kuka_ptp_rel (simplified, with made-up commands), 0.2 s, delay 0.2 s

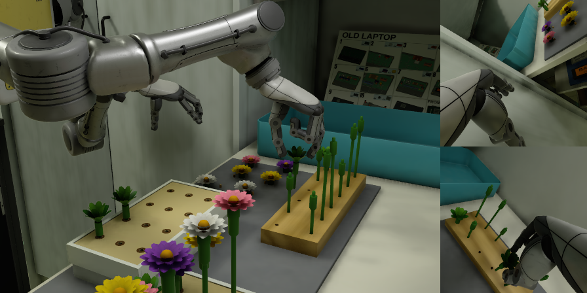R joints 68 46 -54 84 -128 73 -132, 736 -144 141, 0 0 -100, 100 2 0, 21, tips 14 24 134, 17 75 135, 7 47 72, -11 45 64. L joints -1 7 -45 139 -51 -110 26, 396 207 71, 11 37 -92, -95 -24 -21, 104, tips 9 10 133, 25 -112 135, 6 -113 135, -11 -113 131. Torso joints 713. Base. Camera 769 -1013 459, -19 92 -34, 98 20 -1

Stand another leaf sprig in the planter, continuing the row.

R: PTP_REL {A1 -0.75, A2 4.68, A3 0.69, A4 8.15, A5 0.98, A6 3.58, A7 4.89}
R: GRIP(6.1)
L: PTP_REL {A1 0.01, A2 0.01, A3 0.07, A4 -0.04, A5 0.08, A6 0.03, A7 0.01}
